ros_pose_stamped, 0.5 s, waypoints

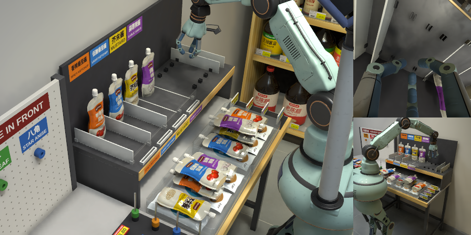R 594 -278 288, 18 0 -98, 1 100 0, 26, tips 0 -21 146, 18 11 146, -19 11 146. Base. Camera -100 1261 1214, 34 -72 -60, -89 -46 4
pose: {position: {x: 0.5943, y: -0.2778, z: 0.2884}, orientation: {x: 0.003, y: 0.996, z: 0.001, w: 0.088}}
gripper: {position: 0.0264}
thumb: {thumb_x: 0.0000, thumb_y: -0.0209, thumb_z: 0.1464}
index: {index_x: 0.0183, index_y: 0.0110, index_z: 0.1462}
middle: {middle_x: -0.0185, middle_y: 0.0108, middle_z: 0.1462}
base: {forward: 0.0000, left: 0.0000, turn_left: 0.000}

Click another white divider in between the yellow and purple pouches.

pose: {position: {x: 0.5927, y: -0.3676, z: 0.2606}, orientation: {x: 0.005, y: 0.996, z: -0.001, w: 0.089}}
thumb: {thumb_x: 0.0000, thumb_y: -0.0203, thumb_z: 0.1464}
index: {index_x: 0.0181, index_y: 0.0110, index_z: 0.1462}
middle: {middle_x: -0.0185, middle_y: 0.0110, middle_z: 0.1460}
base: {forward: 0.0000, left: -0.0001, turn_left: 0.000}
